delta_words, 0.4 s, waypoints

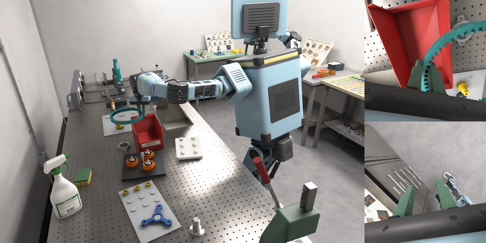R 458 468 1911, -9 98 16, 97 12 -19, 41. L -264 656 1374, 0 100 0, -99 0 11, 13. Base. Camera 833, -2 46 89, 100 5 0

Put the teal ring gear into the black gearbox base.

R right 0 L right 59 down 2 near 134 ccw 4 close 6 B500500500
